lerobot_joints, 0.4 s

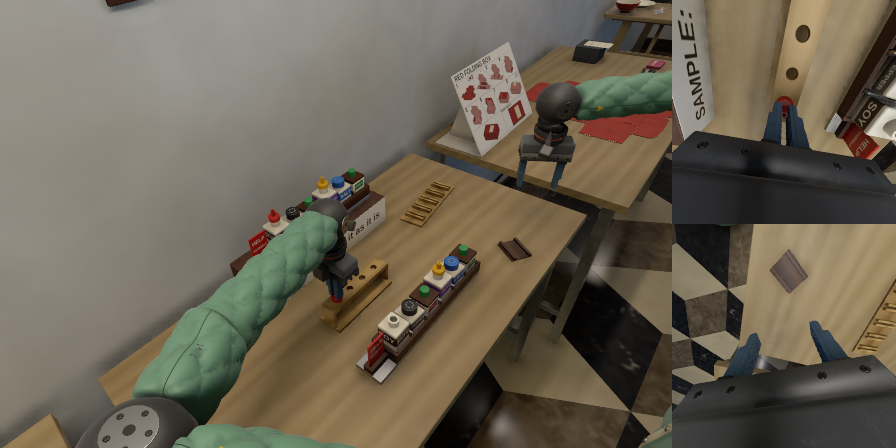R joints 111 69 -106 123 -82 89 104, 625 -359 182, 0 0 -100, 77 64 0, 70. L joints 103 46 -108 109 95 -79 -20, 744 199 96, 0 1 -100, -99 -17 0, 8. Torso joints 533. Camera 216 522 807, 64 -42 -64, -60 -79 -9
{"right_j1.pos": 111.0, "right_j2.pos": 69.0, "right_j3.pos": -106.1, "right_j4.pos": 123.1, "right_j5.pos": -82.2, "right_j6.pos": 88.9, "right_j7.pos": 103.6, "right_grip.pos": 63, "left_j1.pos": 102.7, "left_j2.pos": 46.1, "left_j3.pos": -108.2, "left_j4.pos": 108.7, "left_j5.pos": 95.1, "left_j6.pos": -78.8, "left_j7.pos": -19.5, "left_grip.pos": 7, "t1.pos": 533.3}

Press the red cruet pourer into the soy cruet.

{"right_j1.pos": 111.0, "right_j2.pos": 69.0, "right_j3.pos": -106.1, "right_j4.pos": 123.2, "right_j5.pos": -82.3, "right_j6.pos": 88.9, "right_j7.pos": 103.6, "right_grip.pos": 63, "left_j1.pos": 107.1, "left_j2.pos": 47.3, "left_j3.pos": -106.9, "left_j4.pos": 112.7, "left_j5.pos": 98.7, "left_j6.pos": -81.9, "left_j7.pos": -17.2, "left_grip.pos": 0, "t1.pos": 533.9}
